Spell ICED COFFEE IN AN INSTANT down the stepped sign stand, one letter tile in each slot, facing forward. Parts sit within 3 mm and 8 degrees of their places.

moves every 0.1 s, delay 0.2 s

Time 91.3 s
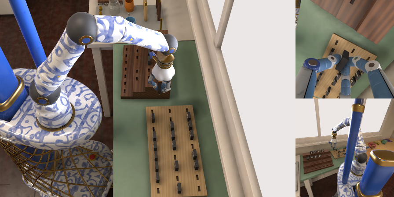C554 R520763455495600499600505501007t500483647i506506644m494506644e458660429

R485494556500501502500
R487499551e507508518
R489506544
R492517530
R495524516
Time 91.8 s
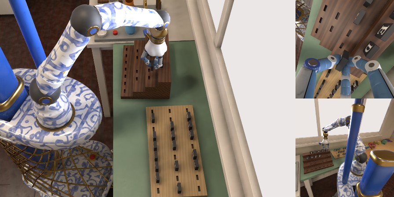C554 R512760484492600499600508500007t500483647i506506644m494506644e459663441

R498522505
R500514500
R500506500
R500502500
hold
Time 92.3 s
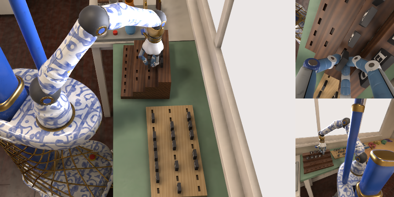C554 R510769493492600500600508500007t500483647i506506644m494506644e463667445

R500500499
hold
R500502500499500500500
R499504500498500500500
R499506500498500500500
R500506500
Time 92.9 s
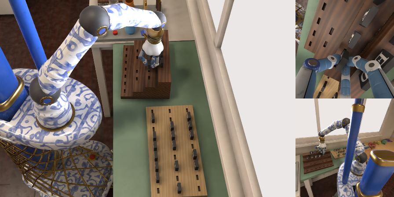C554 R510770493492600499600508500007t500483647i506506644m494506644e464668446

R501506500
R500505500
R500505500
R500506500
R500505500
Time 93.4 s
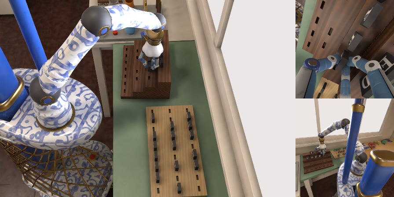C554 R510773493492600498600508500007t500483647i506506644m494506644e465669447

R499503500
hold
hold
R500500499m509492493
Rt500510495i493494495m506494495
Rt500503498i503499499m497499499
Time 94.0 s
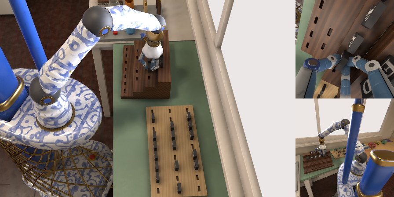C554 R510775493492600498600508500007t500483647i506506644m494506644e465670447

R500500500t500496500i512504502m488504502
Rt500494500i514505502m486505502
R500499500t500494500i514506503m486506503
R500492500i508504501m492504501
R500484499t500499500i502501501m498501501
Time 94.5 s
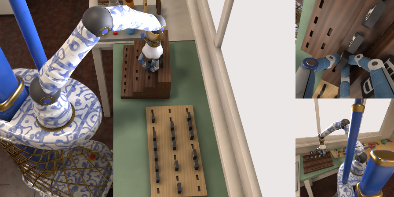C554 R510775493492600498600508500020t500480647i514509646m486509645e466670447

R500474495
R501468487i499499500
R502472474
R503480461500500500500
R503491450500499499500
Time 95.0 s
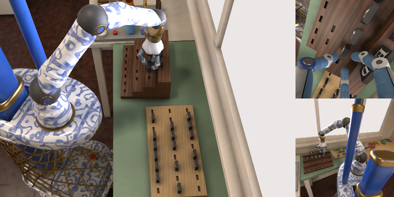C554 R510766490493600498600507500031t500477647i520512647m479512647e461665444

R503499443
R504505441
R504508441500500499500
R503509441
R503508441500499499500
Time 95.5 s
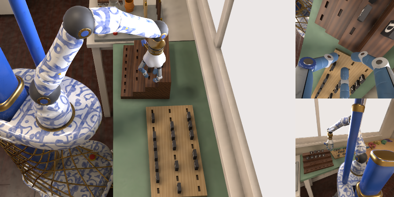C554 R512762465494600498600506501031t500477647i520511647m480512647e454659433

R504508441500499499500
R503509441
R503509440500499499500
R503509441500499498500
R503509441
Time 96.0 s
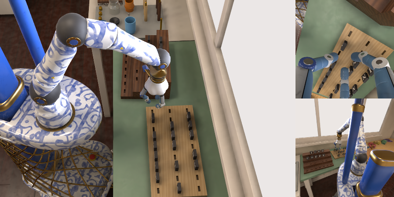C554 R513767434496600499600505502031t500477647i520511647m480512647e452657422

R503509441499500499500
R504509441499499499500
R503508441500499498500
R503508441
R503509441
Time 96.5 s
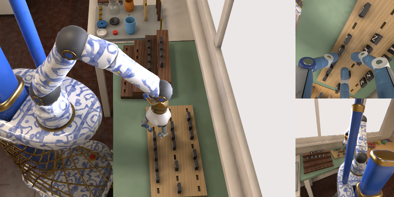C554 R515771403497600500600503504031t500477647i520511647m480512647e453659411

R503512443499500499500
R503515447
R502520459
R501524473499500499500
R500521487
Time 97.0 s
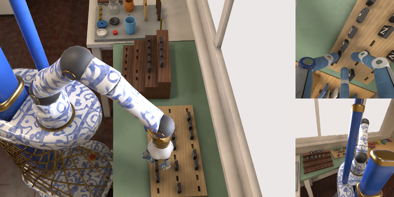C554 R516777374499600500600501504031t500477647i520511647m480512647e457666397

R500514497
R500506501
hold
R500500500
hold
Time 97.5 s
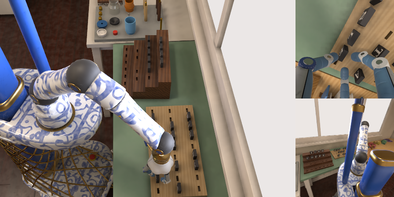C554 R517786367500600500600500504031t500477647i520511647m480512647e461671392

R500501500
R500505501
R500510501
R500514500
R500515500t500503500i497499500m503498500
R500513500t500505500i495498500m505497500
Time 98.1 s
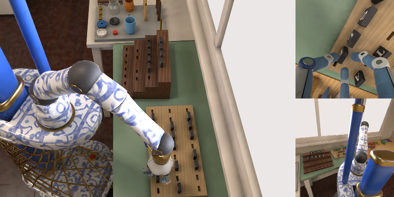C554 R517789367500600500600500505031t500477647i520511647m480512647e461672391

R500509500t500505500m505497500
R500504500t500505500i495497500m506497500
Rt500505500i495497500m506497500
Rt500505500i495497500m506497500
Rt500500499i495497499m501499499
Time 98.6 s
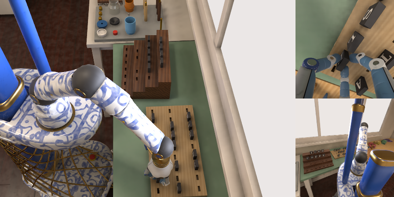C554 R517794367500600500600500504019t500482647i515509647m485508647e464675390

Ri494496499
hold
R500499500t500502499i499498499m502498499
R500493500t500508497i496496496m508495496
R500484500t500512495i491493493m513492493
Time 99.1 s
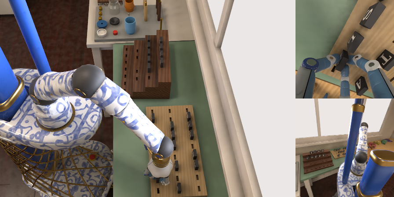C554 R517794367500600500600500504014t500481647i509506647m488508647e464675390

R499472504t500514494i487491492m514491492
R499463509t500514494i490491493m509491494
R499461520i491491494m506492495
R499464530t500513494i492491494m506491495
R498470541501500501500
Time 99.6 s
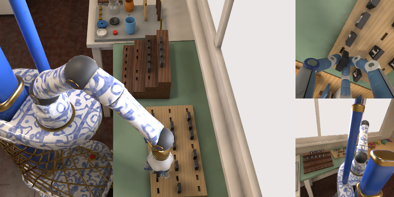C554 R516781369500600499600500504007t500483646i506506645m494506644e459669394

R498475550
R497481555501500502500
R497485558500501502500i490492493m510492493
R497488558500501502500
R496490559501501502500
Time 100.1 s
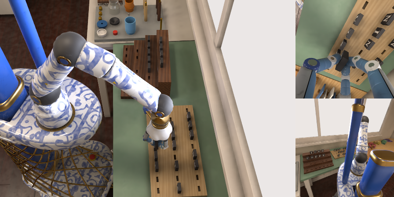C554 R515768393499600500600501504007t500483647i506506645m494506644e452659406

R496491559501501502500
R497491559501501502500
R497490559
R496490559501500502500
R496490558500501502500
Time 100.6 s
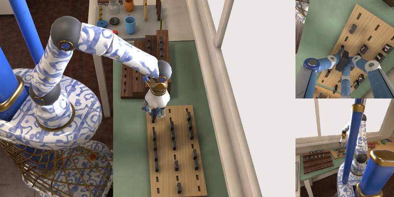C554 R513763424496600500600504502007t500483647i506506645m494506644e449656418

R496491558500501502500
R496491559
R496492559501500502500
R496495558e512507514
R497499556501501501500
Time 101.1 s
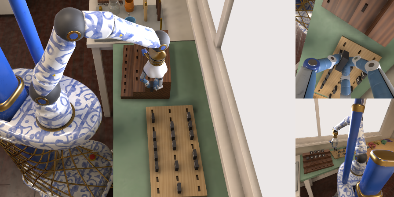C554 R512758454494600499600506501007t500483647i506506645m494506644e450656428

R497506549
R497515539
R498524524
R499528511
R500523504
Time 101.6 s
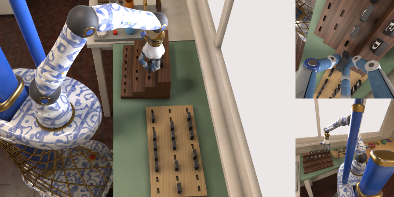C554 R510761479492600499600508500007t500483647i506506645m494506644e457660437

R500515501500500500500
R500507500
hold
R500500499
hold
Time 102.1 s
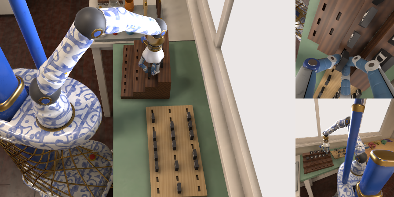C554 R510770481492600500600508500007t500483647i506506645m494506644e462664439

hold
R499502500501500500500
R499504500501501500500
R500506499
R500506500
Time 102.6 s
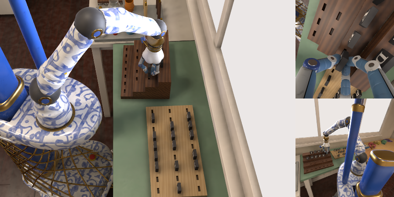C554 R510770481492600500600508500007t500483647i506506645m494506644e462664439

R500506500
R500505500
R500505500
R500506500
R500506500
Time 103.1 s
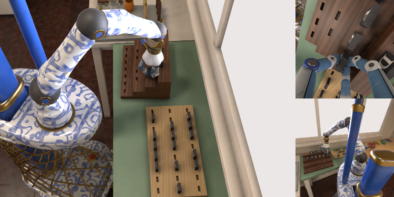C554 R510773481492600501600508499007t500483647i506506645m494506644e463665439

Rm509491493
hold
hold
R500501499t500507497i494495496m505495497
Rt500501500i499499500m501500500
Rt500499500i501500500m499500500
